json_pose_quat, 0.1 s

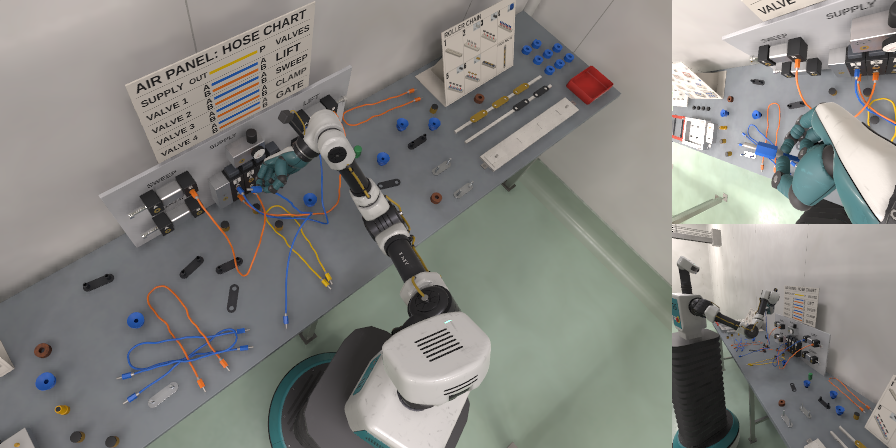R 502 -231 1302, -14 93 -35, 75 -13 -64, 0, tips 17 36 106, 19 54 108, 7 45 63, -10 42 56, -22 42 51. Base. Camera 155 196 2301, 14 -42 -90, -84 -53 11
{"arm": {"position": [0.502, -0.231, 1.302], "rotation": [0.538, -0.729, -0.379, -0.186], "gripper": 0.000, "thumb": [0.017, 0.036, 0.106], "index": [0.019, 0.054, 0.108], "middle": [0.007, 0.045, 0.063], "ring": [-0.010, 0.042, 0.056], "little": [-0.022, 0.042, 0.051]}, "base": [0.000, 0.000, 0.000]}

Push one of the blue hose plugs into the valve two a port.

{"arm": {"position": [0.485, -0.275, 1.268], "rotation": [0.498, -0.802, -0.289, -0.161], "thumb": [0.018, 0.042, 0.103], "index": [0.020, 0.048, 0.104], "ring": [-0.011, 0.042, 0.056], "little": [-0.021, 0.042, 0.051]}}
